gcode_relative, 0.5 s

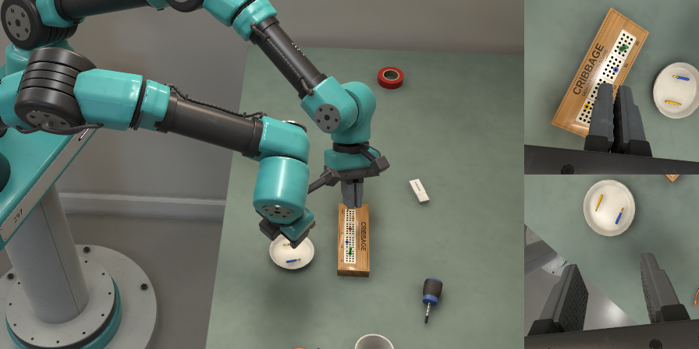R 747 -109 169, -7 33 -94, 92 -34 -19, 50. L 822 50 105, 25 -47 -85, -79 -60 11, 4. Camera 1067 -932 1297, -27 61 -74, 92 39 -1

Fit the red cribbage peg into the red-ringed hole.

T1 G91 G1 X-4.6 Y-4.1 Z-3.2 A-7.9 B-1.5 C0.1 S50.2
T2 G91 G1 X1.9 Y0.0 Z-29.4 A4.0 B-2.8 C2.1 S0.0
